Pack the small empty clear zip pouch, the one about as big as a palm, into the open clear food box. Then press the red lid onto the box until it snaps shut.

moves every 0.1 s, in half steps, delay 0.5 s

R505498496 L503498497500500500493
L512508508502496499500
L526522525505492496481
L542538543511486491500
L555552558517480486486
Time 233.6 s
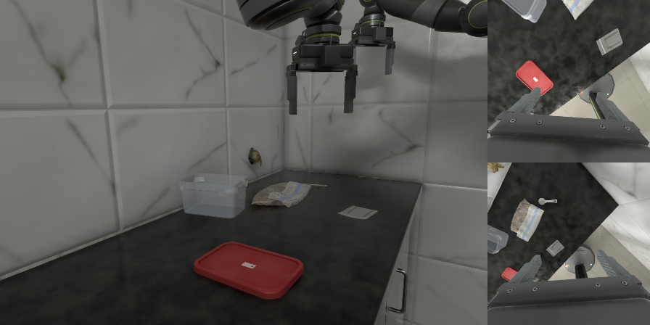C510 R596476485500600500598500520110e647449439 L539503403500600500598500520110e511464338

L561558566519478485500
L563556565516480485488
L562558563513480487500
L560558565511478491489
L556556563509478498500
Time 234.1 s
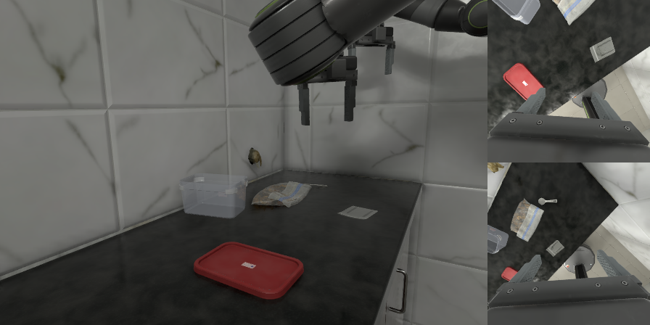C510 R596476485500600500598500520110e647448439 L547512413507599508595491530079e522486345

L551554557505480506494
L542552549500482510500
L535550541494482512500
L532554533486482514500
L532562530478482510500
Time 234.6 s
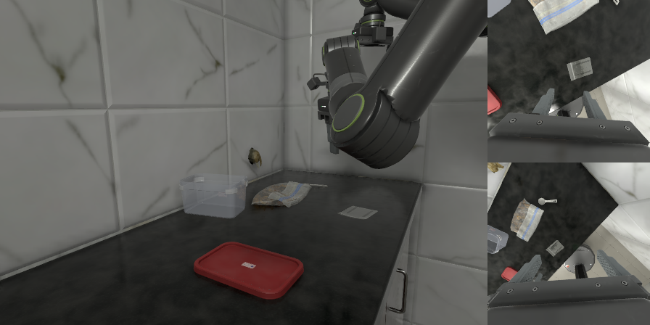C510 R596476485500600500598500520110e647448439 L563528431513597522586478547056e554511356

L530568525475482504500
L524572520477482500500
L517570512484484500500
L511560507494486499500
L506540501500490500500
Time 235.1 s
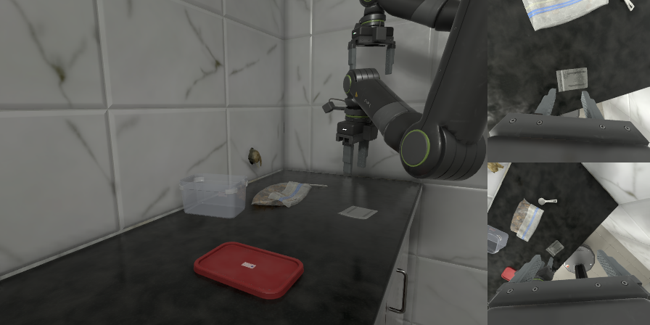C510 R596476485500600500598500520110e647448438 L573544443500599512578492562050e582518369

L503516497
hold
hold
hold
hold
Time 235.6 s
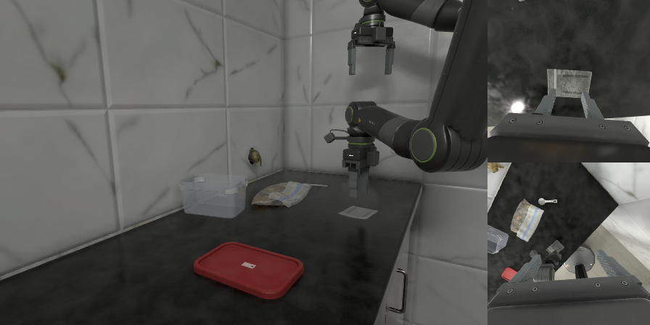C510 R596476485500600500598500520110e647448438 L577562447500600500568500573050e587517375

L502496499
L503494497
hold
hold
L503502497
L503522497
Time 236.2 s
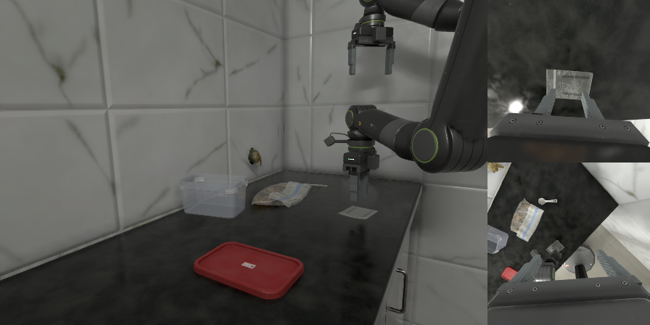C510 R596476485500600500598500520110e647448438 L577562447500600500568500573050e587517374

L500542497500502500500
L500544497
L500534497
L502524499
L502516499
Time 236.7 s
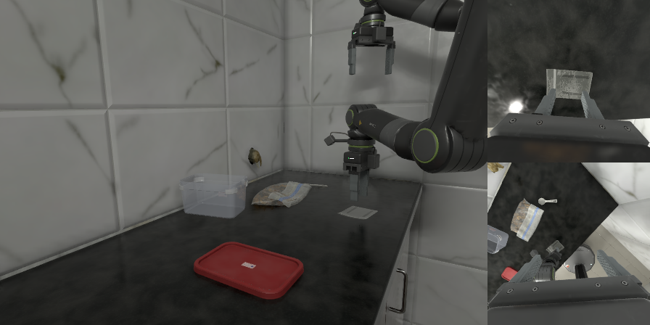C510 R596476485500600500598500520110e647448438 L577563447500600500568500573050e588517374

L502506499
hold
L502506499500500500496
hold
L503506497500500500496
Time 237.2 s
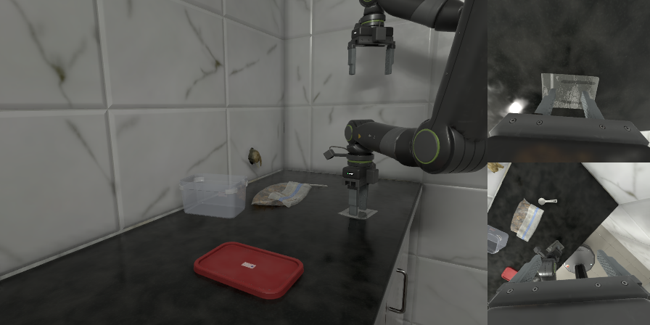C510 R596476485500600500598500520110e647448438 L576573447500600500569500573050e588517374

hold
hold
L502506496500500500496
hold
L502506496500500500496
hold
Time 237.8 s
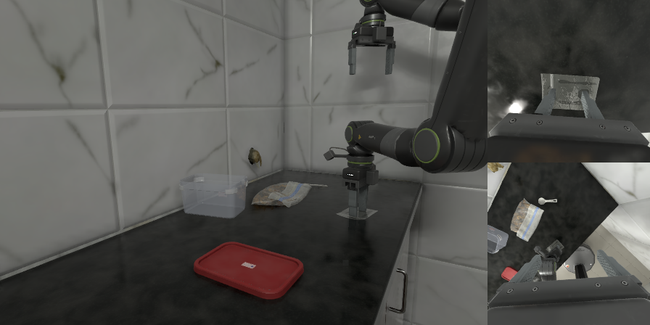C510 R596476485500600500598500520110e647448439 L576573447500600500569500573046e588517374

L502506496500500500496
hold
L503506497500500500496
hold
L502506496499500498496
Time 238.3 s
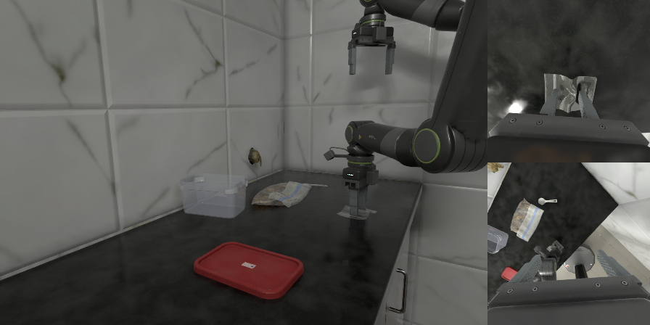C510 R596476485500600500598500520110e647448439 L576573447499600500569500573039e588517374

hold
L502506496500500500496
hold
L503506497500500500496
hold
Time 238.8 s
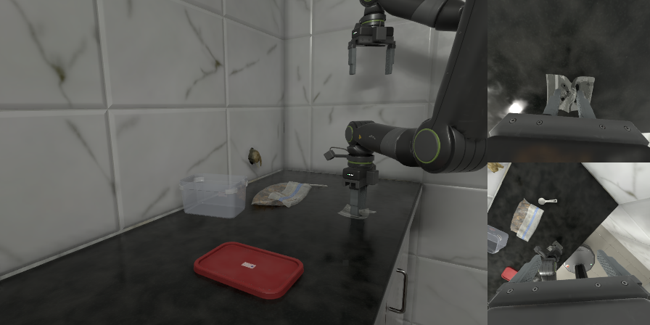C510 R596476485500600500598500520110e647448439 L576573447499600500569500573027e588517374

L503506497500500500496
hold
L503506497500500500496
hold
L502506496500500500497
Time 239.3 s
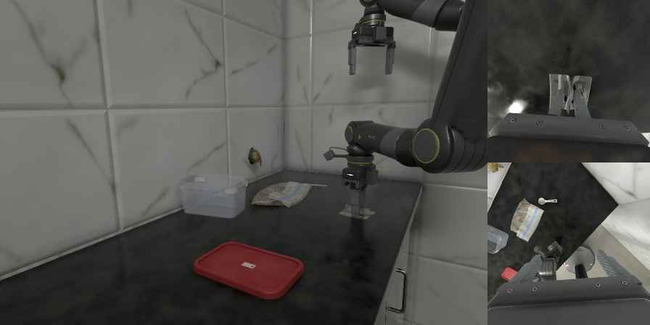C510 R596476485500600500598500520110e647448439 L576573447500600500569500572019e588517374

hold
L502506496500500500497
hold
L503506497500500500497
hold
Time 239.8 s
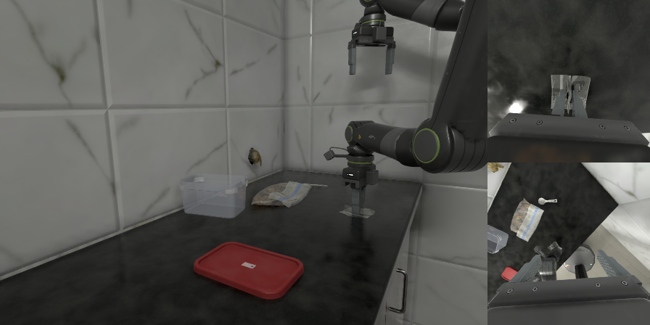C510 R596476485500600500598500520110e647448439 L576573447499600500569500572009e588517374

hold
L503506497499500498505
hold
hold
hold
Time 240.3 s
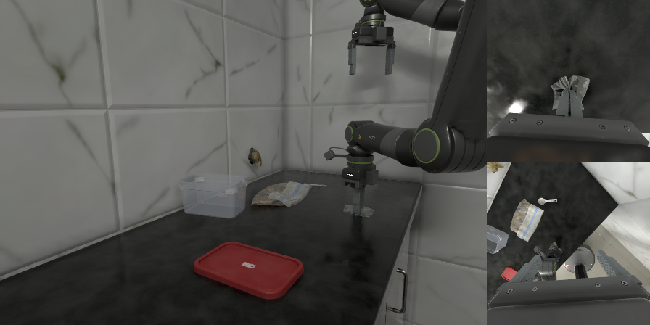C510 R596476485500600500598500520110e647448439 L576573447499600500569500572002e588517374

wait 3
L503472497503498500500
L502436496503494500500
L494408499503492500500
L483400501504490502500
L463408505507490502500
L439422508510490502500
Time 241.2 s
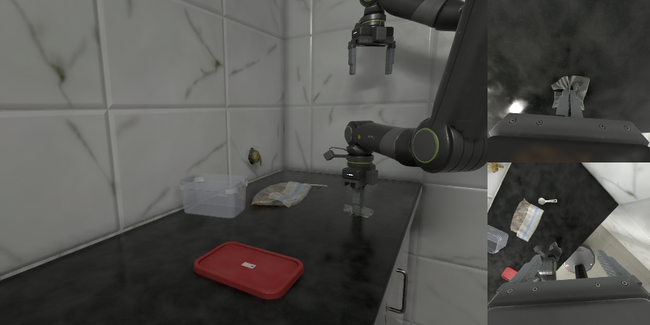C510 R596476485500600500598500520110e647448439 L576572447500600500569500573002e588517374

L421440510508490501500
L408458510503490500500
L402468509498490501500
L404472508495490504500
L402474509498490504500
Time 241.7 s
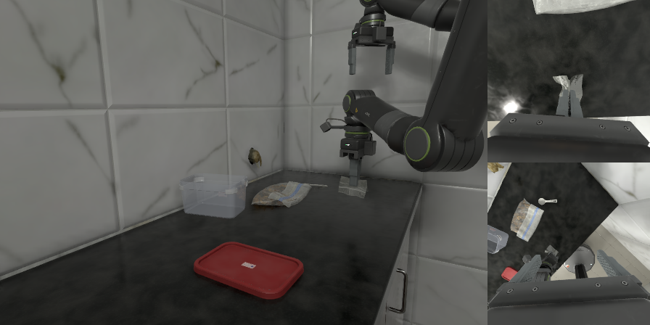C510 R596476485500600500598500520110e647448438 L570548448498600506563497578002e578515375

L402476509503490503500
L401480508504490502500
L401482511504490502500
L401486511503490503500
L401488511504490505500
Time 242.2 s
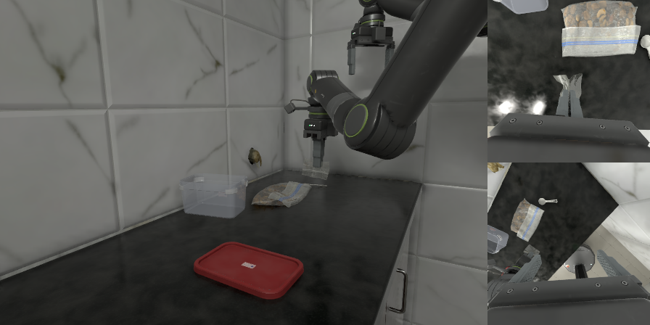C510 R596476485500600500598500520110e647448438 L544538450496600505555497584002e552506378

L399492509504490505500
L399496509503490503500
L402498509503490503500
L407498509504492505500
L424498508504492505500
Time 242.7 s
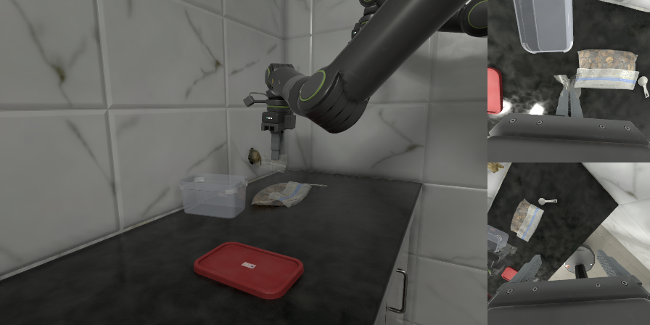C510 R596476485500600500598500520110e647449438 L515534454494600507547496588002e535493380

L447498504
L473498501500498503500
hold
hold
hold
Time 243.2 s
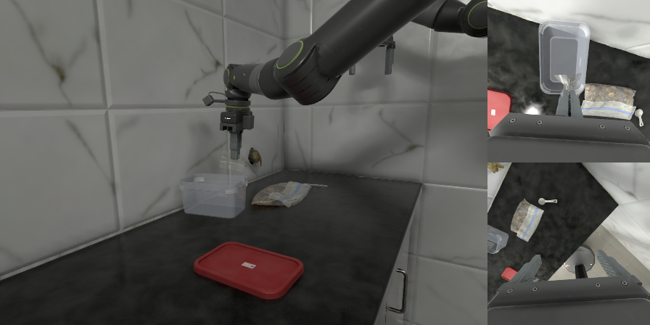C510 R596476485500600500598500520110e647449438 L487534456491599509539495592002e528480387

hold
hold
L505496496
L506496495
hold
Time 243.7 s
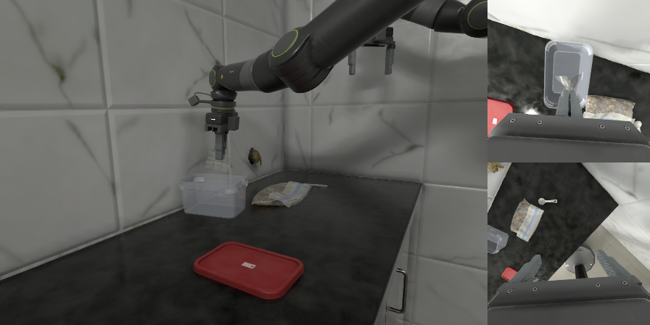C510 R596476485500600500598500520110e647449438 L482534457490599509537495593002e528478390

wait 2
R505504496 L503500497
R505516496e500506503 L503512497e502510512
R505530496e500522503 L505530496e503530510
R505544496e500534503 L503542497e503538510
R505550496e500538500 L502548499e506538513
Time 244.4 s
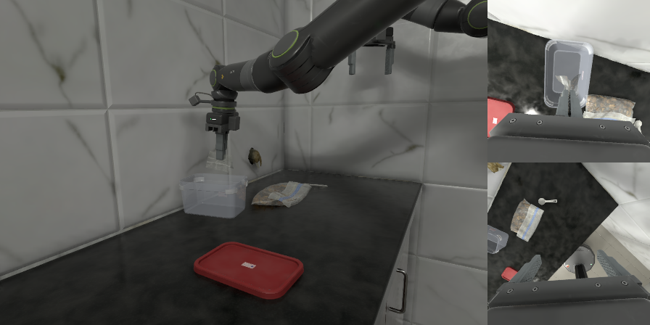C510 R596476485500600500598500520110e647449438 L482534457490599509537495593002e528478389

R505550496e500538500 L503548497e506538513
R505542496e498532501 L505540496e503536510
R505536496e500528503 L505534496e502534509
R503532495e498526504 L505530496e500534510
R505522496e499518506 L503520497e499528508
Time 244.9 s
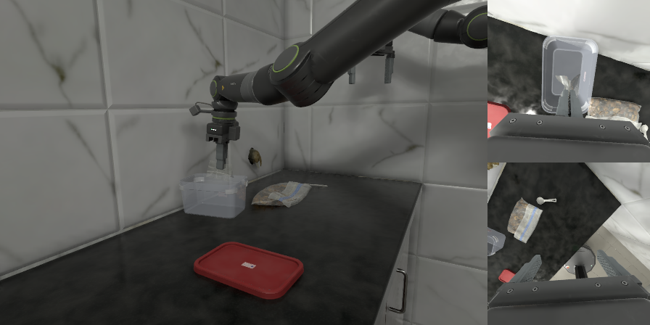C510 R596486485500600500598500520110e647458438 L482544457490599509537495593002e528487390

hold
R505498496
hold
hold
hold
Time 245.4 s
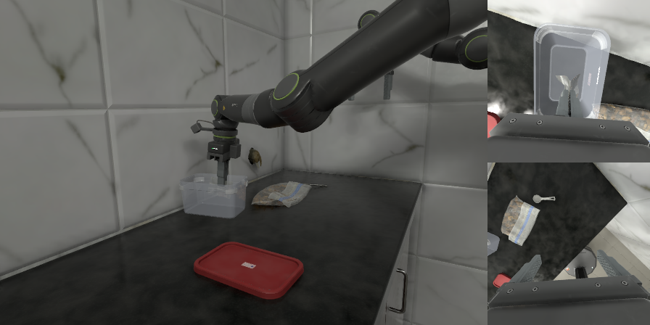C510 R596496485500600500598500520110e647469438 L482554457490599509537495593002e528498389

L502526496
L502550496
L503550497
L503538497503500500526
L505520496
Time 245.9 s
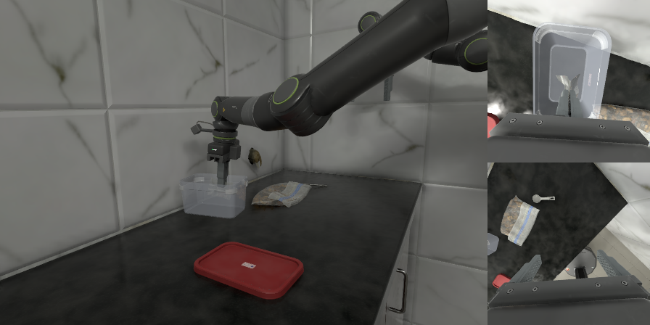C510 R596496485500600500598500520110e647468439 L482554457490599509537495593002e528498389

hold
hold
L503496497
hold
hold
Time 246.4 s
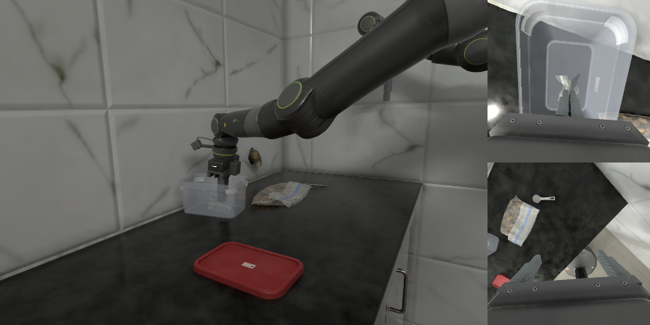C510 R596496485500600500598500520110e647469439 L482566457490599510537494593002e531500392

hold
hold
hold
hold
L526494487493500495500
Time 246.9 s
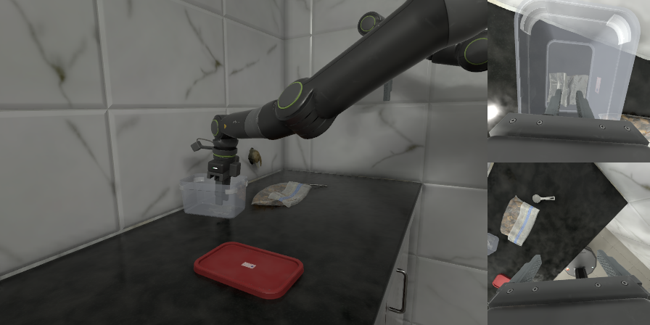C510 R596496485500600500598500520110e647469439 L482566457490599510537494593028e531500392

L548492477487500487500
L552492476487500487500
L546494478488500489500
L534494485
L522496490497500497500
L517498492
L513494494
L497482500
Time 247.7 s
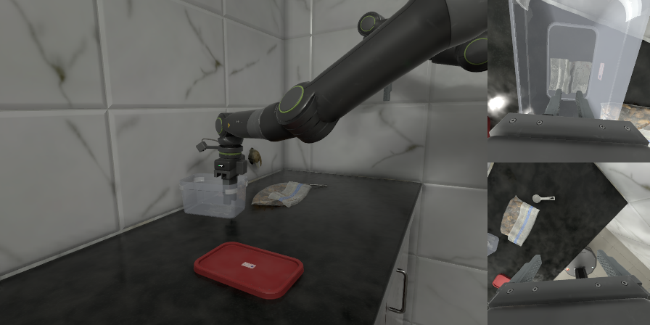C510 R596496485500600500598500520110e647469439 L490565453498600502537499593028e531503390

L479466506
L466442512
L460424514
L457416517
L459416515
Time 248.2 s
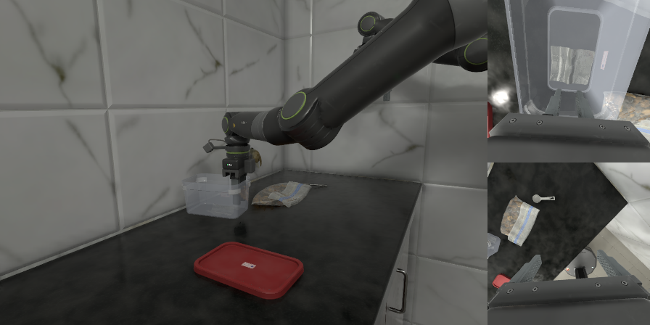C510 R596496485500600500598500520110e647468439 L495564452500600500537500593028e531504388

L468428511
L477444506
L488468502
hold
hold
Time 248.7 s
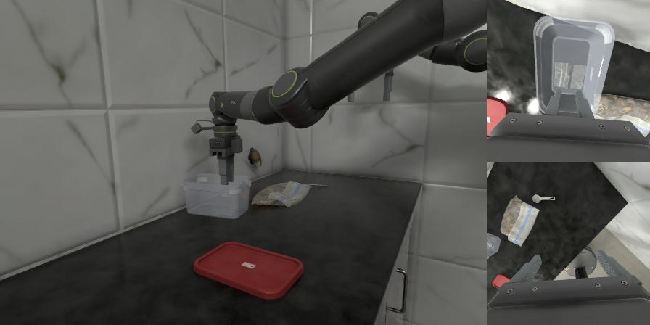C510 R596496485500600500598500520110e647469439 L484547456500600500537500593028e527489397

hold
hold
hold
L509496495
hold
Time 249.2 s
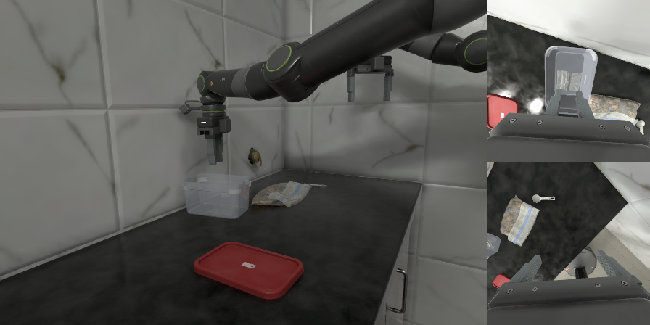C510 R596496485500600500598500520110e647469439 L478537458500600500537500593028e526482401

L506496495
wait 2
L507498474
L509502451501502502500
L511508427501504502500
L514510412502506499500
L516512399502506499500
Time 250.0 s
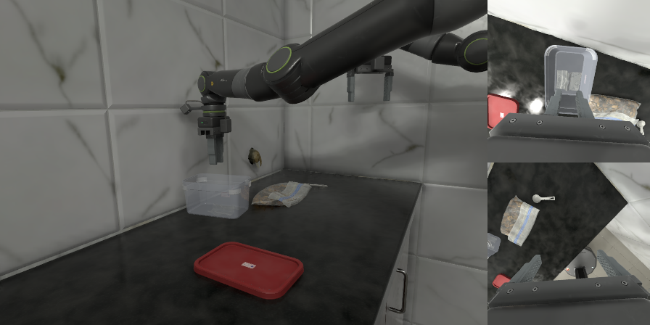C510 R596496485500600500598500520110e647469439 L479537458500600500537500593028e526483400

L517512397500506500500
L517512397499506498500
L517512397499506498500
L515512395500506500500
L514512393502506499500
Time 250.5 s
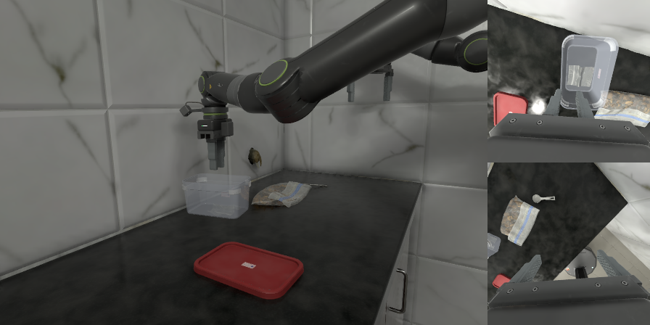C510 R596496485500600500598500520110e647469438 L481539441499600501540500592028e518494374

L515512395502506499500
L515510395500504500500
L514510396500506500500
L514512399500506500500
L516516402499506498500
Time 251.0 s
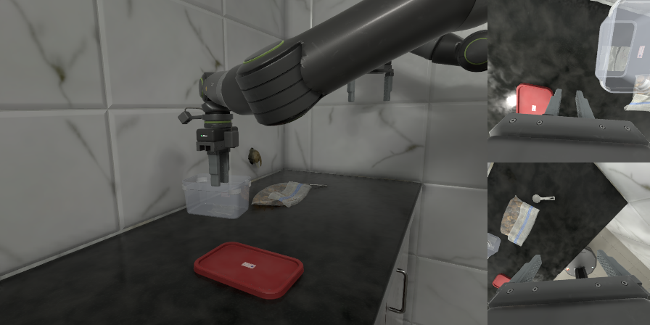C510 R596496485500600500598500520110e647468439 L485544413499600500546500589028e512487340

L516522405499506498500
L514536412500506500500
L512550419500504500500
L508554440500504500500
L505548462500504500500
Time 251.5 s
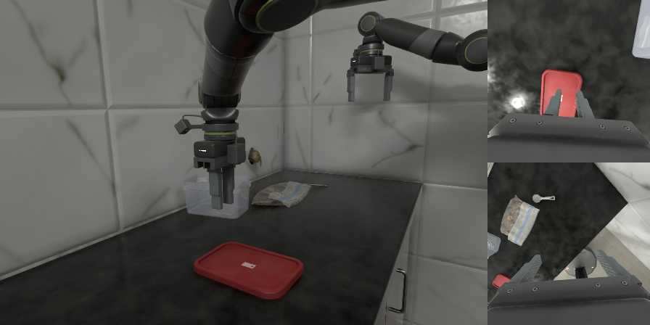C510 R596496485500600500598500520110e647468439 L490548385499600501551500586028e510458320

L506528482
hold
hold
hold
hold
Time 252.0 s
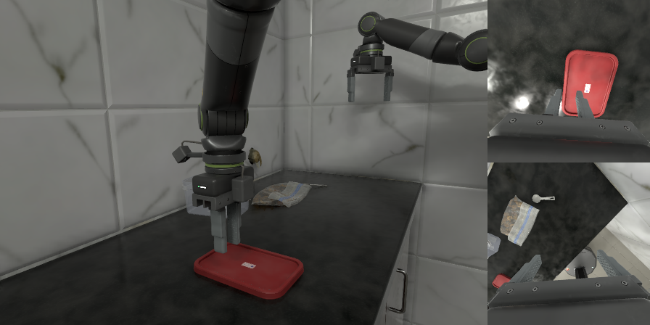C510 R596496485500600500598500520110e647468439 L492560365500600501555499584028e513460311

hold
L500498497
L497496500
hold
hold
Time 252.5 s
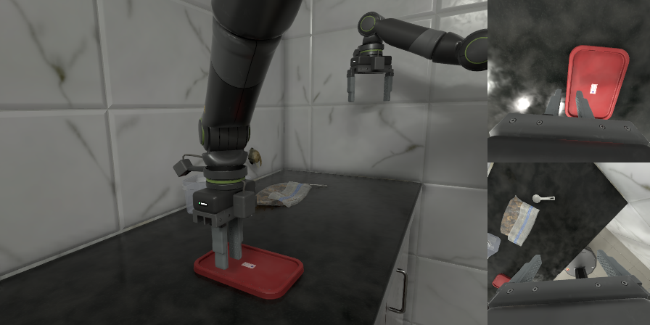C510 R596496485500600500598500520110e647468439 L493563364500600500555500583028e514462310

hold
hold
L503512497
L503528497
L503530497
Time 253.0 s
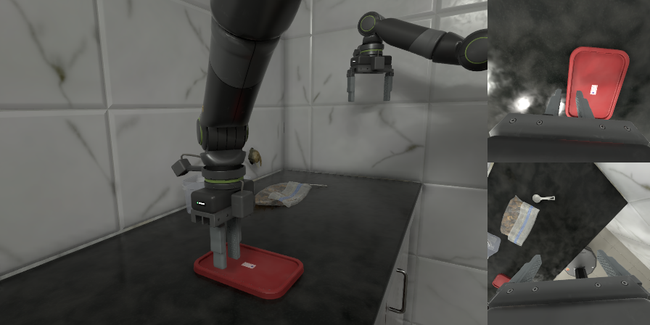C510 R596496485500600500598500520110e647468439 L492563364500600500555500583028e514462310

L503524500
L504518499
L503514497
hold
L502500499
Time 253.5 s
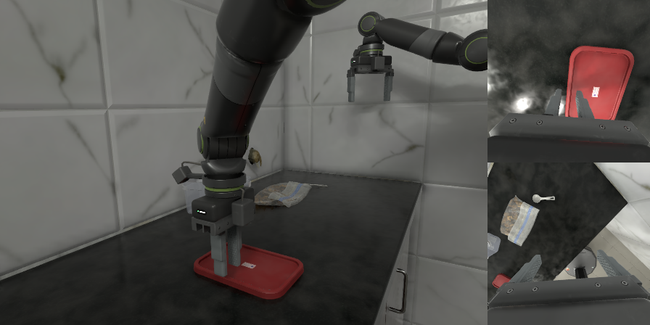C510 R596496485500600500598500520110e647468439 L492568364500600500555500583028e516470309

hold
L503498497500500500495
hold
hold
hold
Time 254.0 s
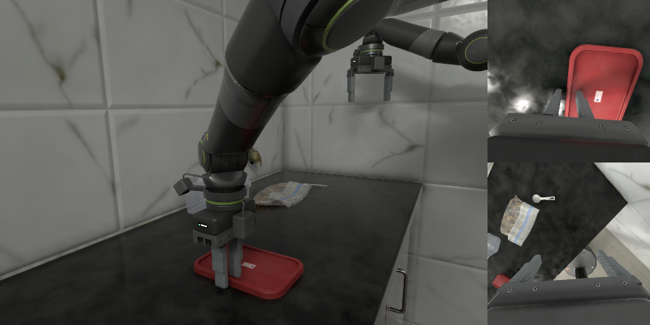C510 R596496485500600500598500520110e647468439 L492571364500600500555500583028e518476308

L502496499500500500495
hold
L502498499500500500495
hold
L503498497501500502496
hold
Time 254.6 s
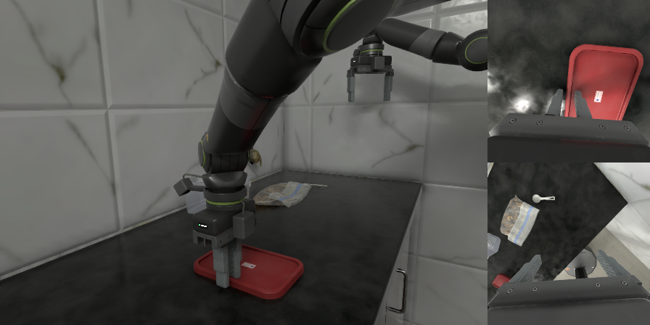C510 R596496485500600500598500520110e647468439 L492571364500600500555500583018e518476308

L503496497500500500497
hold
hold
L502498499
hold
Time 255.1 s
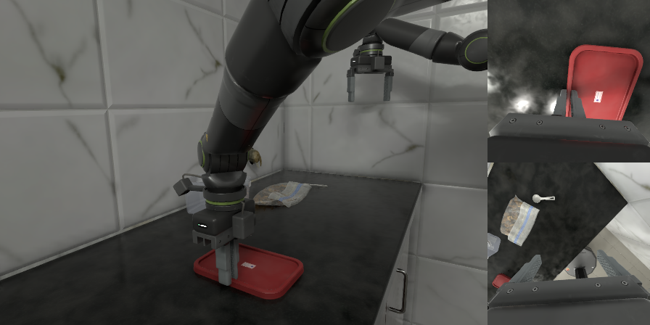C510 R596496485500600500598500520110e647468439 L492571364500600501555500583008e518475308

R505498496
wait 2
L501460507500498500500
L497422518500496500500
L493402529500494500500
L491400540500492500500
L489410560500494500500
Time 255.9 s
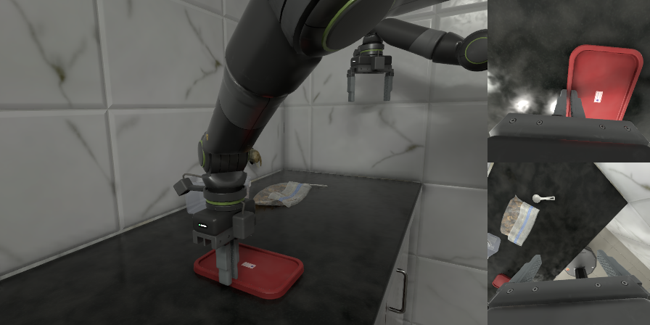C510 R596496485500600500598500520110e647468439 L492571364500600500555500583007e518476308

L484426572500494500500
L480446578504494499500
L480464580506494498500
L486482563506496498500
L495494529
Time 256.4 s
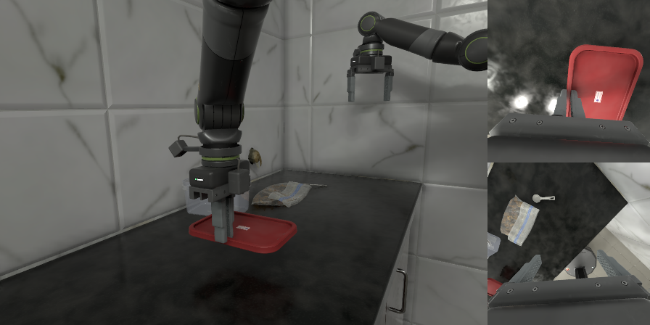C510 R596496485500600500598500520110e647468439 L490550373500600500551500586007e509445322

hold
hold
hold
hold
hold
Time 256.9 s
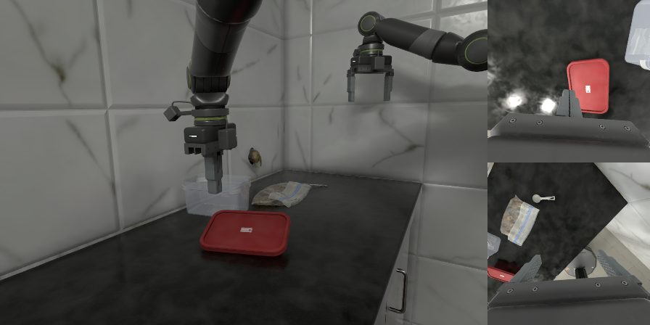C510 R596496485500600500598500520110e647468439 L484540393502600503547496588001e508460325

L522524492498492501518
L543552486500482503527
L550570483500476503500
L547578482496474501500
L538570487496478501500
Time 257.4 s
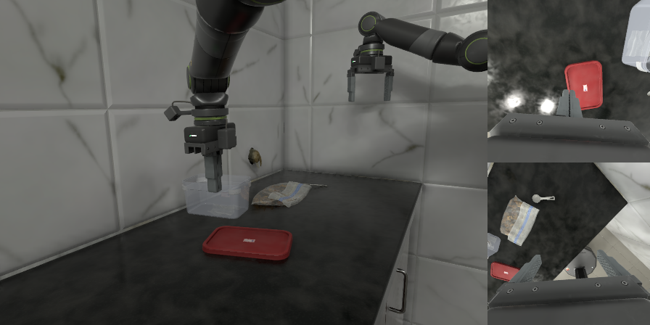C510 R596496485500600500598500520110e647468439 L485540393501600503547496588001e508460325

L527554491497484500500
L515528496499492498500
L506508498
hold
hold
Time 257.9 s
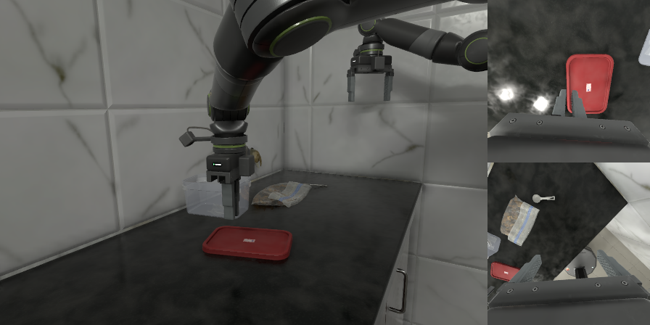C510 R596496485500600500598500520110e647468439 L495557390500600501530499595025e514482321

L502512496
L502526496
L502528499
L502524499
L503518497
